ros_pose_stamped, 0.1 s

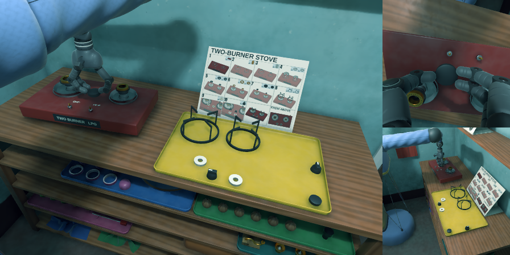R 735 74 143, -1 0 -100, -21 98 0, 40, tips 0 -33 159, 15 30 161, -15 30 160. Base. Camera 13 -562 677, 75 24 -61, 33 -94 5
pose: {position: {x: 0.7347, y: 0.0738, z: 0.1428}, orientation: {x: 0.107, y: -0.994, z: 0.002, w: 0.005}}
gripper: {position: 0.0401}
thumb: {thumb_x: 0.0000, thumb_y: -0.0328, thumb_z: 0.1591}
index: {index_x: 0.0152, index_y: 0.0296, index_z: 0.1606}
middle: {middle_x: -0.0152, middle_y: 0.0300, middle_z: 0.1604}
base: {forward: 0.0000, left: 0.0000, turn_left: 0.000}

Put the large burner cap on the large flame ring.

pose: {position: {x: 0.7558, y: 0.1333, z: 0.1505}, orientation: {x: 0.120, y: -0.993, z: -0.002, w: 0.003}}
gripper: {position: 0.0254}
thumb: {thumb_x: 0.0000, thumb_y: -0.0229, thumb_z: 0.1549}
index: {index_x: 0.0152, index_y: 0.0216, index_z: 0.1576}
middle: {middle_x: -0.0152, middle_y: 0.0220, middle_z: 0.1574}
